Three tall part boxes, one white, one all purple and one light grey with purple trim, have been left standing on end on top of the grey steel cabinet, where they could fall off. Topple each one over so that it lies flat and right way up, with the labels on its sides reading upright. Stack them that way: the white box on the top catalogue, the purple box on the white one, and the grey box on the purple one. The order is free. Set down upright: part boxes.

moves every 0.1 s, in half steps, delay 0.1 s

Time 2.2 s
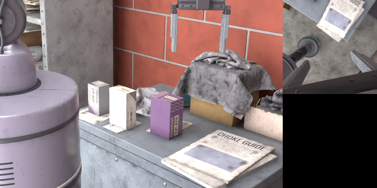C520 R537572524500600500600500500110e466473508

hold
R492506508502502499500
R482518519502504499500
R469530530505510496500
R461538542509516490500
R454544550512522488500
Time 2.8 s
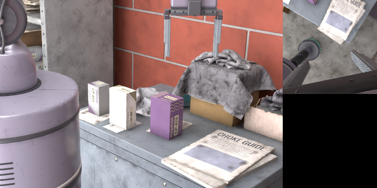C520 R531578531504600503600496493110e462471509

R447550555514526487500
R445552560517528489500
R442554563518526490500
R443552565516524491500
R443550565516524491500
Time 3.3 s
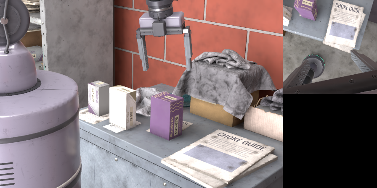C520 R516593547517598514594489467110e455468514

R444548567516522491500
R444548569516518491500
R444546573518516490500
R445544575518514490500
R446542577516514491500
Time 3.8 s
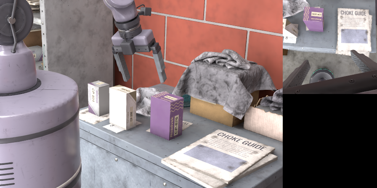C520 R502607565529593523585486450110e455472526

R446540583516512491500
R446544583518510490500
R452546581519508490500
R455550580521508489500
R459552578523508488500
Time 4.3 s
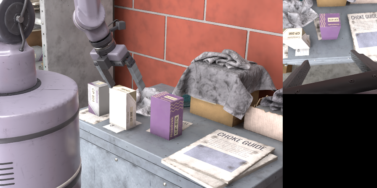C520 R489619586541585533578486438110e452483548

R462556579525508487500
R466558579529506486500
R469558576531506485500
R470556573533504486500
R474552567529502488500
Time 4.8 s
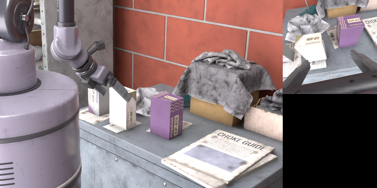C520 R480634606554568549571493430110e443508572

R475546560527500491500
R481536547519498494500
R487526531511498495500
R493516518506498498500
R497508508
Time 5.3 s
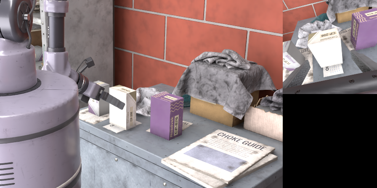C520 R476643617558558558571499430110e437524580

hold
hold
R501502502
R509510511
R518520523500502500500
R529530533
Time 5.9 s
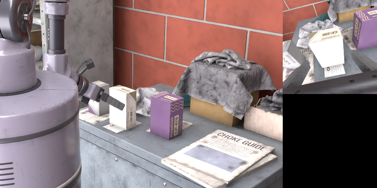C520 R477645619558557558571500430110e438527581

R536536539
R537536536
R534534534
R524526527
R516516517
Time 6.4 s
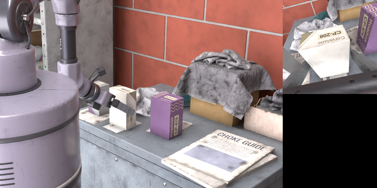C520 R486654629558557558571499429110e445536581

R508508508
hold
hold
R500500500500500500476
hold
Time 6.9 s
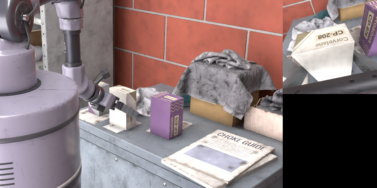C520 R488656631558557558571500429110e445537581

hold
hold
hold
hold
R500500500500500500497
R500500500500500500497
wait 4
R500476500
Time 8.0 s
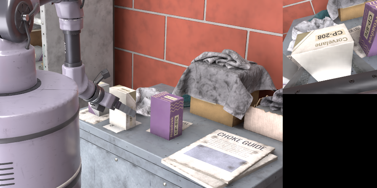C520 R488656631558557558571500429089e445537581

R500450500
R500424500
R500408500
R500414500
R502434499500502500500
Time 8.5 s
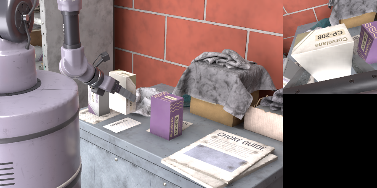C520 R488636630558558558571500429089e444519577

R503462501
hold
hold
hold
R508482492502502499500
R520462485
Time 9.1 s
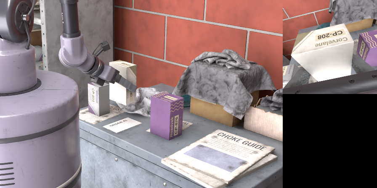C520 R488631630558558557570500429089e444513575

R533444475498500501500
R544434464492496501500
R551430457484490503500
R556432448477482501500
R558446443472478501500
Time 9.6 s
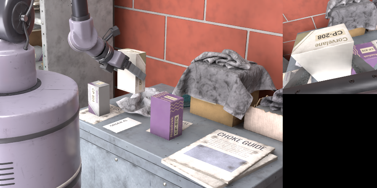C520 R499615622555563555574495433089e453494559

R557462439471476499500
R553478441470476500500
R552492443469478498500
R554506447471478497500
R555514451471476497500
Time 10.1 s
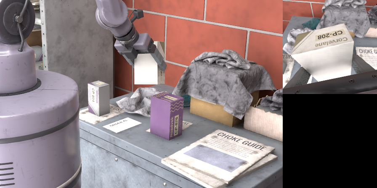C520 R513608606543577547587479455089e462485544

R558522456469476498500
R555526460469478498500
R554528464471478497500
R553532467472476496500
R556534468472476496500
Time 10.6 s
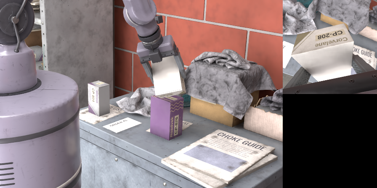C520 R528616595536588533593468483089e472491542

R557534465472476496500
R556532468472476496500
R554530469472476495500
R550528470470478495500
R550526468470478495500
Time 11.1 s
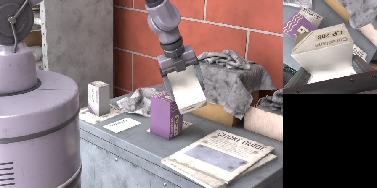C520 R542625586532593516593466515089e481502543

R548524469472478495500
R546522470472478495500
R545518468470478495500
R545516468467478494500
R542516467467480494500
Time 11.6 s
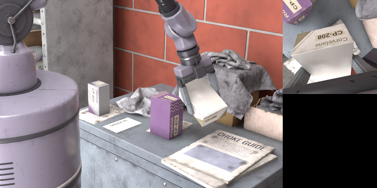C520 R555632577533594496585472544089e487513545

R541516468468480496500
R537518469468480496500
R534524473468482496500
R529530477468482496500
R526536480468482496500
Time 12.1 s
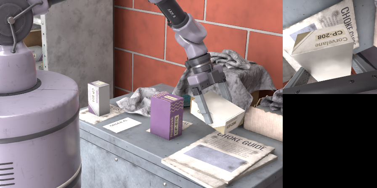C520 R566637568537589475575487565089e490528548

R521548483472484496500
R514554487479488496500
R508548494486494497500
R503536501495498498500
R499520503
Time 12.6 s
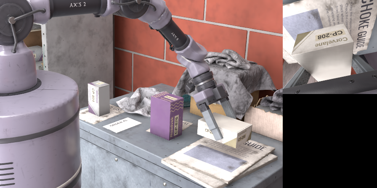C520 R570650564542582461567501574089e491547551

hold
hold
hold
R500520500
R500540500
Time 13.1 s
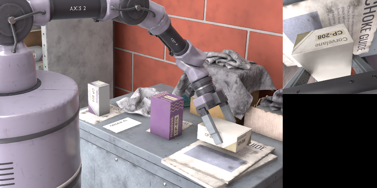C520 R570652564543582462567500574089e491549551

R502544499
R500536500
R500524500
R500512500
R500504500
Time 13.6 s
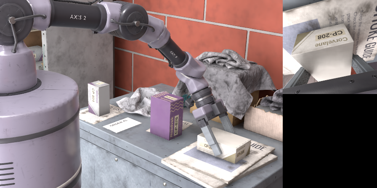C520 R570661564542582461567500574089e490559550

hold
hold
R500504500500500500513
hold
hold
hold
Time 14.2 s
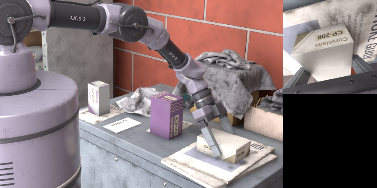C520 R570662564542582462567500574095e490559550

hold
hold
R497488503500500500508
R494470507
R487452510503500501500
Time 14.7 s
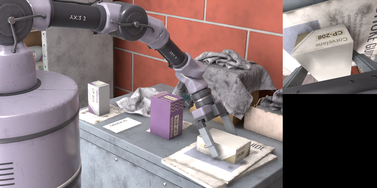C520 R570659564543582462567500574110e490556551

R474438511505502502500
R467440510514508503500
R467456510524516505500
R469468509531520506500
R471472508532522504500
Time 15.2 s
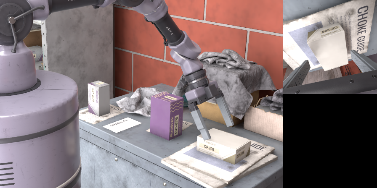C520 R562646568538588473573489567110e490532550

R468472507532522504500
R467472510532524504500
R469472509531524502500
R469474509529524503500
R468476511530524505500
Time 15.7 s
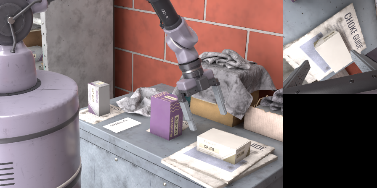C520 R553638570533594492586474544110e488515545

R468478511530524505500
R466478512529526503500
R467480514529526503500
R465482515528526504500
R465486515528526504500
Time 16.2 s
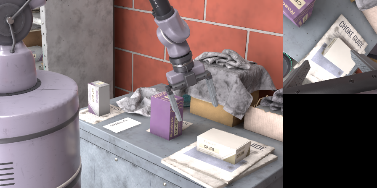C520 R544633574532594510593467515110e484504541

R461488516528526504500
R461490516528526504500
R460492519528526504500
R457496520528526504500
R455498521528526504500
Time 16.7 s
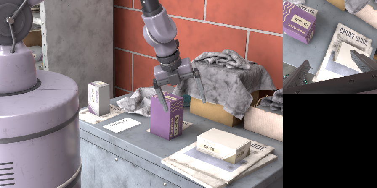C520 R535629579534591526594470483110e480498539

R455498523526526504500
R460498528526526504500
R462502529528526504500
R463504531528526504500
R466506534528526504500
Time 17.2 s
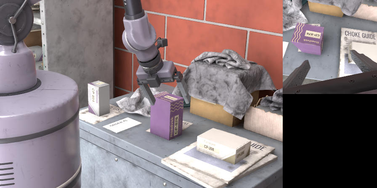C520 R524629586539584538586481453110e477497543

R468508537529524501500
R469512539529524501500
R472512536526522500500
R476512532523520499500
R481510527519514499500
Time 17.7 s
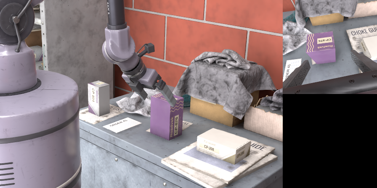C520 R516632596549573547573496432110e473504553

R483508522514508498500
R487506516
hold
R498500501502500499500
R500500500
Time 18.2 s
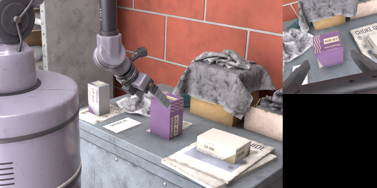C520 R513633599551569550570500429110e472507557

hold
R507510506
R519524518
R533542532
R543556540
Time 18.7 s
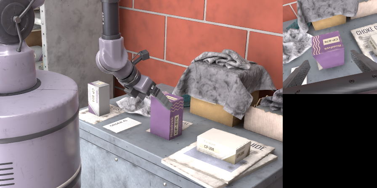C520 R517639603551569550570500429110e474513559

R545562544
R544558542
R536548535
R526536526
R515520515
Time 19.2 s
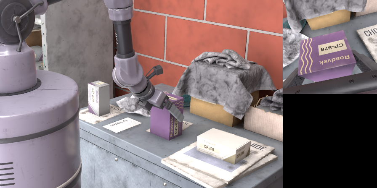C520 R528653613551570550570500429110e478529562

R507506506
hold
hold
R500500500500500500477
hold
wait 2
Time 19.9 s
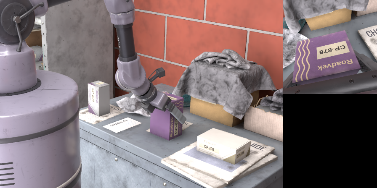C520 R529654614551569550570500429110e478530562

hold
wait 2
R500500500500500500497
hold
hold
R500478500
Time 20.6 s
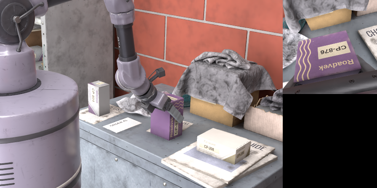C520 R529654614551569551570500429089e478530562

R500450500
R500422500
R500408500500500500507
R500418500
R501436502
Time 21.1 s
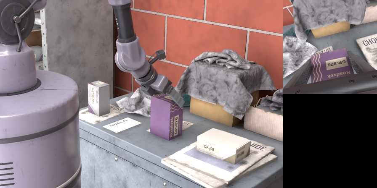C520 R529635614551569551570500429090e475513558

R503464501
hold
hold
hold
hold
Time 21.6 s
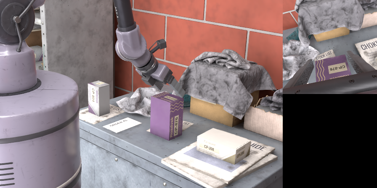C520 R529630614551569550570500429087e474509557

hold
hold
hold
hold
R500500500500500500523
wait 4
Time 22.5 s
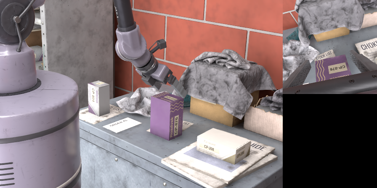C520 R529630614551569550570500429110e474509557

hold
R500504500
R499520498
R499540498
R500560500
R500572500
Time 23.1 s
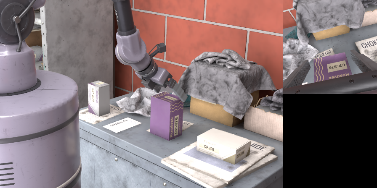C520 R529636614551569550570500429110e476516559

R500570500
R499562498
R499548498
R499532498
R497516499
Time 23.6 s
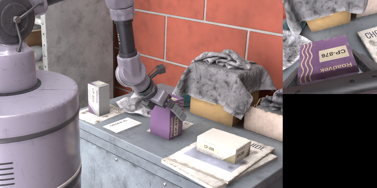C520 R529653614551569550570500429110e478530562

hold
R500500500
R500500500500500500477
hold
R500500500
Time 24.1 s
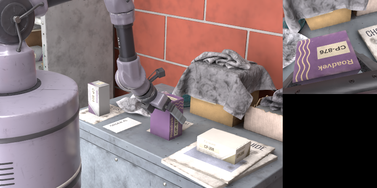C520 R529654614551569551570500429106e478530562

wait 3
R500500500500500500497
hold
hold
R500476500
R500448500
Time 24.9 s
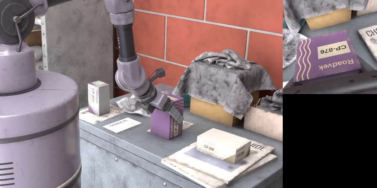C520 R529654614551570550570500429089e478529562

R500422500
R500406500
R500414500
R500434500
R501462502
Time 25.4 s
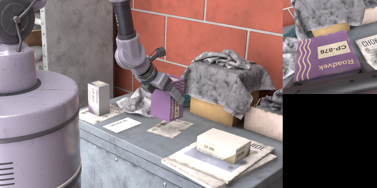C520 R528633614551569550570500429089e474510557

hold
hold
R500498500
R501496497
R507492491496496500500
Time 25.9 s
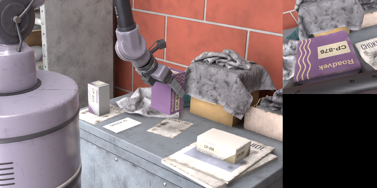C520 R529630614551569550570500429089e474509556

R513486484488490498500
R516482480484484498500
R518482475480480498500
R519480473477476497500
R522480471474476496500
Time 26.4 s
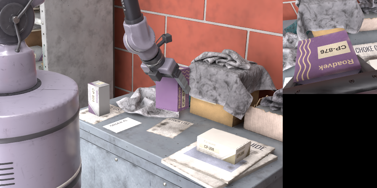C520 R533626608545576546580488442089e476503550

R524480470474476494500
R523482467474476494500
R523484467474476494500
R521488463472476495500
R521492463472476495500
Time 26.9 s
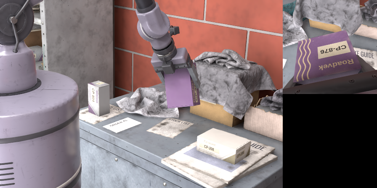C520 R539622599539585536590472468089e477499545

R521494463472478495500
R521496463472478496500
R520498461470478495500
R520502461470478495500
R520504461471480497500
